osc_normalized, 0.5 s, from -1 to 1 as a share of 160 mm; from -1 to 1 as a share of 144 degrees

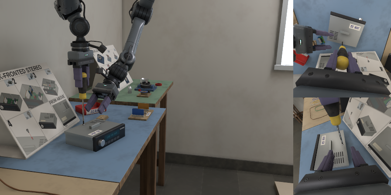R 329 -50 921, 38 72 -58, 89 -46 0, 54. L 362 8 1036, -1 -1 -100, 41 91 -1, 30. Base. Camera 88 1158 1262, 2 -97 -23, -100 -3 1

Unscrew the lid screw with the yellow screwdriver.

[0.000, 0.000, 0.000, 0.000, 0.000, 0.000, -0.15, -0.005, -0.001, 0.052, 0.000, 0.000, -0.256, 0.99, 0.000, 0.000, 0.000]
